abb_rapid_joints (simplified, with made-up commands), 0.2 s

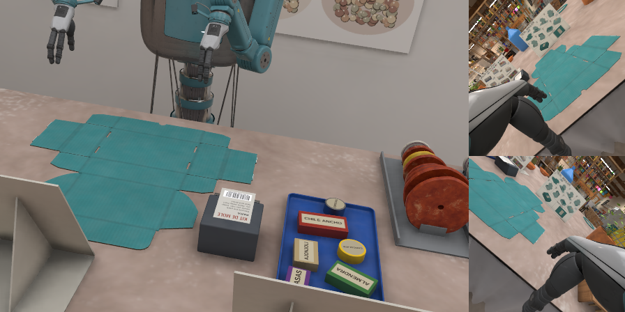R joints 4 53 2 135 39 -83 33, 413 -332 137, 0 0 -100, 100 0 0, 96, tips 15 -12 123, 21 106 124, 4 106 125. L joints 22 -2 -30 134 -14 -114 21, 411 98 153, 0 0 -100, -100 0 0, 96, tips 15 12 123, 21 -106 124, 4 -106 125. Torso joints 297. Base. Camera 1910 324 747, -87 -6 -50, -14 98 12
T_ROB_R: MoveAbsJ [4.3,52.8,2.0,134.7,39.4,-83.3,33.3], v10, fine, tool0;
T_ROB_R: g_MoveTo 96.0;
T_ROB_R: Set_thumb [15.0,-12.0,123.1];
T_ROB_R: Set_index [21.2,105.6,124.3];
T_ROB_R: Set_middle [4.0,106.3,125.3];
T_ROB_L: MoveAbsJ [21.8,-2.1,-29.6,134.0,-14.1,-114.1,21.0], v10, fine, tool0;
T_ROB_L: g_MoveTo 96.0;
T_ROB_L: Set_thumb [15.2,12.0,123.1];
T_ROB_L: Set_index [21.2,-105.7,124.2];
T_ROB_L: Set_middle [4.1,-106.2,125.3];
Set_torso [296.6];
Set_base [0.0,0.0,0.0];

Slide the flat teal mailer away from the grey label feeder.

T_ROB_R: MoveAbsJ [18.6,48.9,-9.5,126.3,37.2,-85.2,32.5], v300, fine, tool0;
T_ROB_L: MoveAbsJ [28.0,4.2,-25.8,126.3,-3.5,-109.8,24.9], v300, fine, tool0;
Set_base [0.1,0.0,0.0];
